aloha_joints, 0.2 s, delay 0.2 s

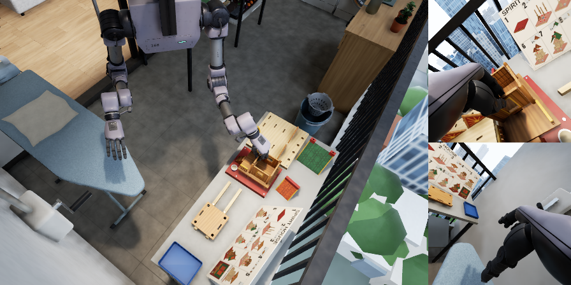R joints -20 8 135 0 -55 0, 418 -301 260, 39 -10 -91, 92 9 39, 96, tips 15 -12 123, 26 105 124, 5 106 125, -16 106 122, -40 102 103. L joints 11 0 88 -26 -67 42, 547 339 150, 7 3 -100, -78 -62 -7, 0, tips 14 -39 124, 21 -54 126, 5 -54 125, -12 -43 56, -28 -40 51. Torso joints 619. Base. Camera 1121 -120 1381, -49 18 -85, 25 97 6
[0.199, 0.001, 1.534, -0.452, -1.164, 0.736, 0.00, 0.014, -0.039, 0.124, 0.021, -0.054, 0.126, 0.005, -0.054, 0.125, -0.012, -0.043, 0.056, -0.028, -0.040, 0.051, -0.351, 0.140, 2.356, -0.003, -0.958, 0.008, 1.00, 0.015, -0.012, 0.123, 0.026, 0.105, 0.124, 0.005, 0.106, 0.125, -0.016, 0.106, 0.122, -0.040, 0.102, 0.103, 0.619, 0.000, 0.000, 0.000]

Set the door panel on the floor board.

[0.197, 0.001, 1.515, -0.456, -1.146, 0.745, 0.00, 0.019, -0.067, 0.111, 0.020, -0.036, 0.117, 0.005, -0.041, 0.118, -0.012, -0.043, 0.056, -0.027, -0.040, 0.051, -0.351, 0.140, 2.356, -0.003, -0.958, 0.008, 1.00, 0.015, -0.012, 0.123, 0.026, 0.105, 0.124, 0.005, 0.106, 0.125, -0.016, 0.106, 0.122, -0.040, 0.102, 0.103, 0.619, 0.000, 0.000, 0.000]
